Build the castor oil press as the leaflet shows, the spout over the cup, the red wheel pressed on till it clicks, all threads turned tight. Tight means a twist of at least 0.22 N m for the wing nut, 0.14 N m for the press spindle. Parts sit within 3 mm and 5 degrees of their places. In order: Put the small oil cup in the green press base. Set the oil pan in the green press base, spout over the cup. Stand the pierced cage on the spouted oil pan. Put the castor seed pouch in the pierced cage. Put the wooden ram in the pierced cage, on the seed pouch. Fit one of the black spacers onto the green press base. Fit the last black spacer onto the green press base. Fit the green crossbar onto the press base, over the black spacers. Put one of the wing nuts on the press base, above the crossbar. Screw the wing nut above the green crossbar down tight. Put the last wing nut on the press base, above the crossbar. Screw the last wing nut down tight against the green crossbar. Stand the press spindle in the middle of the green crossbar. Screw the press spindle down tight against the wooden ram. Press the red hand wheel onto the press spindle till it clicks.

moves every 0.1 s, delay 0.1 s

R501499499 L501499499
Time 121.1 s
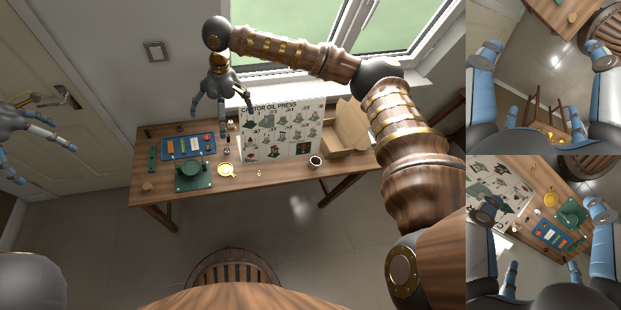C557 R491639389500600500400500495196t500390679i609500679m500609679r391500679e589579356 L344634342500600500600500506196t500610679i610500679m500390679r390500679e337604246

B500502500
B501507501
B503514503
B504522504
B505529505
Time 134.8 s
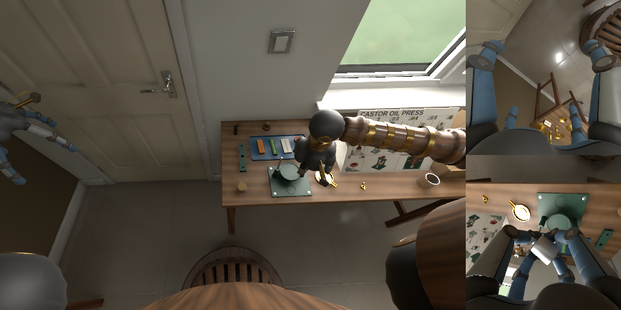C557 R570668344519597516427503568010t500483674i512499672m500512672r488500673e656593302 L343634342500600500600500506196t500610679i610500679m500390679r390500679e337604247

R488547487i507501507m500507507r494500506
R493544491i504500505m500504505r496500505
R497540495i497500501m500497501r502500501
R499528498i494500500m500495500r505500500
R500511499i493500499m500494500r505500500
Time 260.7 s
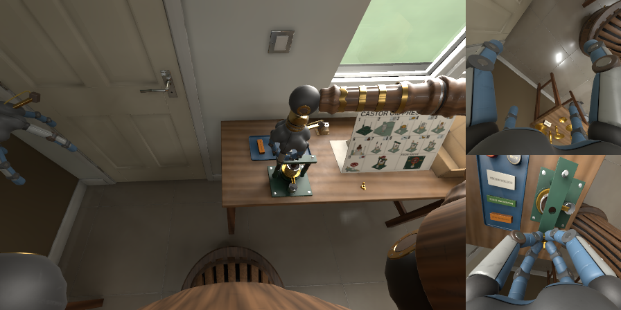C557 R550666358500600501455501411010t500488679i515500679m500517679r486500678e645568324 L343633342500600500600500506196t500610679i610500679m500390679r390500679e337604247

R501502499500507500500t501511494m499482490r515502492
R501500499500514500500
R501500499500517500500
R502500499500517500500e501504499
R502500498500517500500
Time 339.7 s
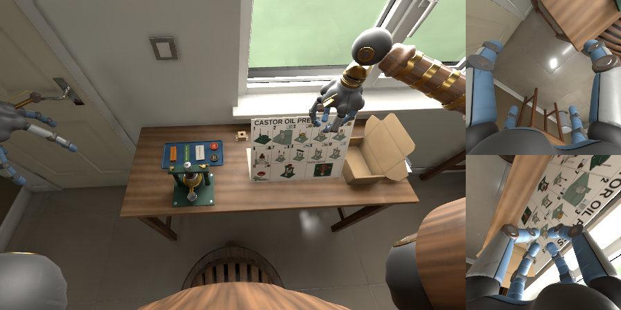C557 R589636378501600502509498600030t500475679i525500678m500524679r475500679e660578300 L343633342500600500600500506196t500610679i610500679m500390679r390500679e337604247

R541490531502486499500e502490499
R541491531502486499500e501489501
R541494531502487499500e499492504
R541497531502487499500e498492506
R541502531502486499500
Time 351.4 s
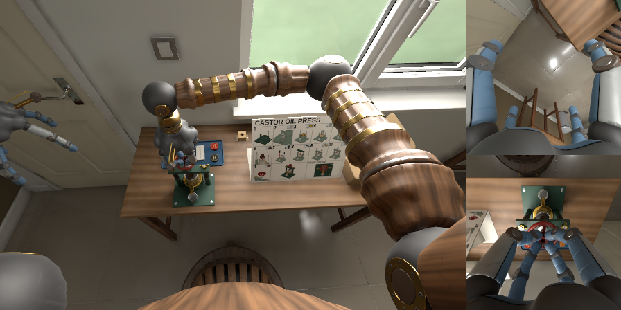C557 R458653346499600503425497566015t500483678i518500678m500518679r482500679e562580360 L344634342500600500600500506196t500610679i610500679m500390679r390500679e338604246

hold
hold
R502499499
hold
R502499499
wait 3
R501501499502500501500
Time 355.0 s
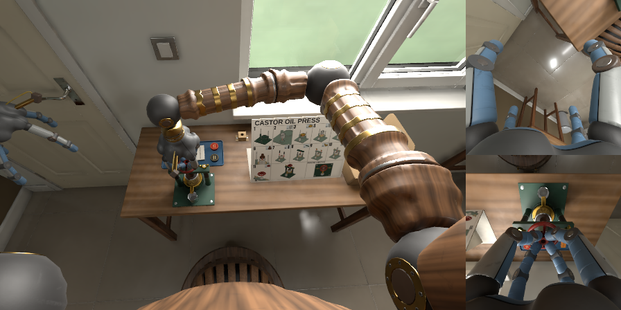C557 R458659347499600508425494566015t500483678i517500678m500518679r482500678e562583359 L344634342500600500600500505196t500610679i610500679m500390679r390500679e337604247

R501496498
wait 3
Rt500511494i485500492m500483491r517500491
Rt500504498i495500497m500494497r506500497
Rt500499500i501500500m500501500r499500500
R501498499t500499500i501500500
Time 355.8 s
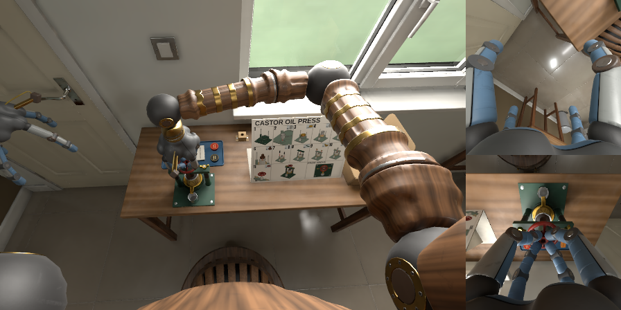C557 R458659346499600508425494566017t500483679i518500678m500519679r481500679e562583359 L344634342500600500600500506196t500610679i610500679m500390679r390500679e338604246

Rt500498499i501500499m500501499r499500499
Rt500498499i502500499m500502499r499500499
Rt500494500i506500500m500506499r495500499
Rt500493501i508500501m500507500r492500500
Ri506500501r494500500
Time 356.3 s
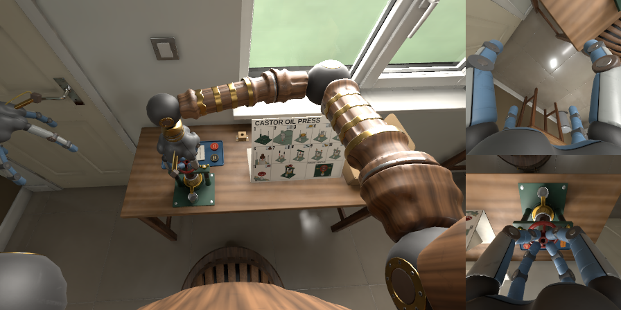C557 R458659346499600508425494566027t500477678i523500678m500523678r477500678e562583359 L344634342500600500600500505196t500610679i610500679m500390679r390500679e338604246

Rt500497501
Rt500498500
Rt500499500
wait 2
R501486499
R502473497e499484503
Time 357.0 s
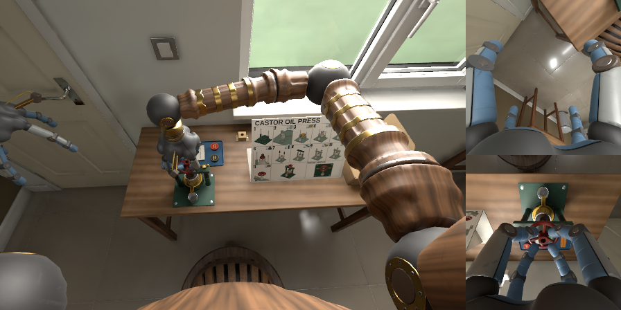C557 R458658346499600508425494566036t500472679i527500679m500527679r472500678e562582359 L344634342500600500600500506196t500610679i610500679m500390679r390500679e337604246

R504464490
R507462480
R511464472
R513469466e500484502
R513474466
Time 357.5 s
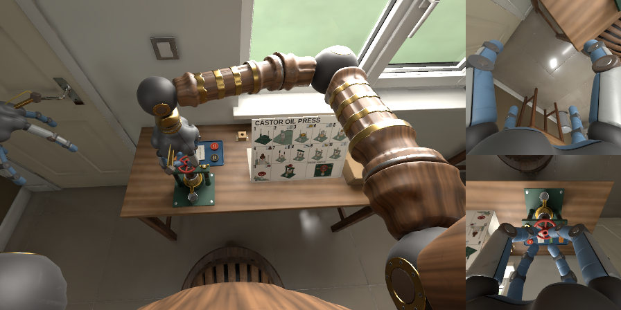C557 R462639337498600508425493566036t500472679i527500679m500527679r472500679e563572361 L344634342500600500600500506196t500610679i610500679m500390679r390500679e337604246

R511477469
R510481474
R508485478
R505491487
hold
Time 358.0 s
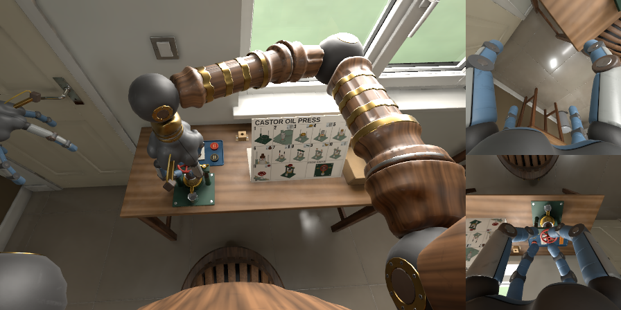C557 R467628323498600508425493566036t500472679i527500679m500527679r472500678e562568361 L344633342500600500600500505196t500610679i610500679m500390679r390500679e337604247

hold
hold
hold
hold
R501500498
hold
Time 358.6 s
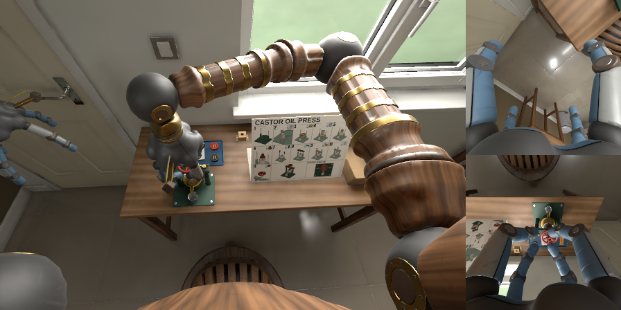C557 R467628323499600508425494566036t500472679i527500679m500527679r472500678e561568361 L344633342500600500600500505196t500610679i610500679m500390679r390500679e337604247

hold
hold
hold
hold
hold
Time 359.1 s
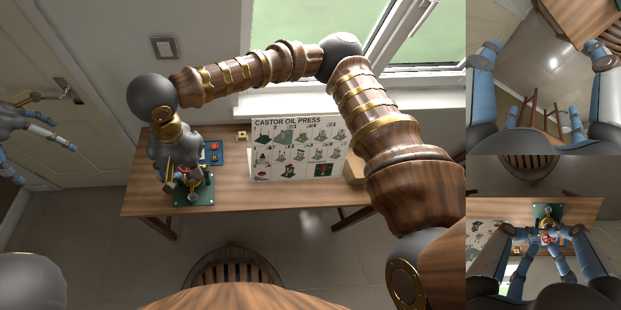C557 R467628323499600508425494566036t500472679i527500679m500527679r472500679e561568361 L344633342500600500600500506196t500610679i610500679m500390679r390500679e337604247

hold
hold
hold
hold
hold
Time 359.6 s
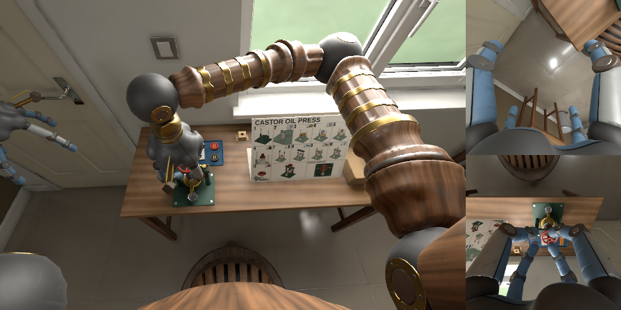C557 R467628323499600508425494566036t500472679i527500679m500527679r472500678e561568361 L344633342500600500600500506196t500610679i610500679m500390679r390500679e337604247

done
